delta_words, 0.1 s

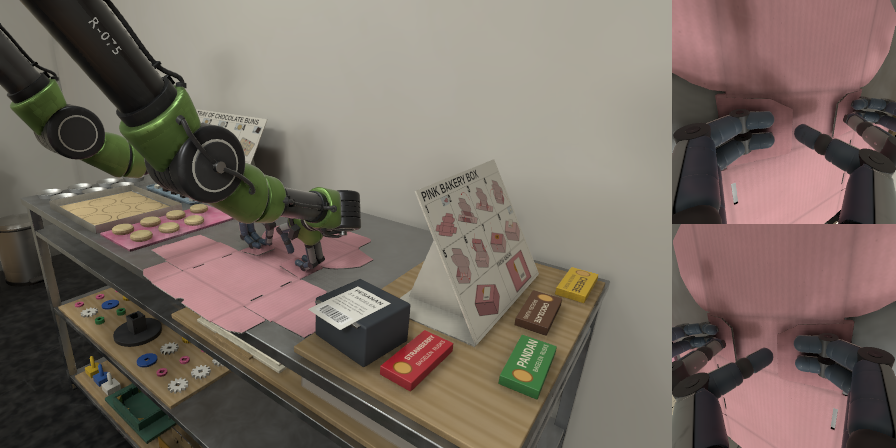R -88 443 942, -24 88 42, 72 45 -52, 20, tips 0 -19 130, 12 18 130, -12 18 130. L -166 444 1009, 44 88 -19, 62 -45 -64, 19, tips 0 19 129, 12 -18 130, -12 -16 129. Base. Camera 463, 1 35 94, 100 -2 0

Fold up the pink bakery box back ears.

R right 4 up 21 near 4 tipnear 1 tipright 1 open 1t500500500i500499500m500502501 L right 1 down 4 near 1 tipaway 0 open 1t500500500i500500500m500498503 B500500500
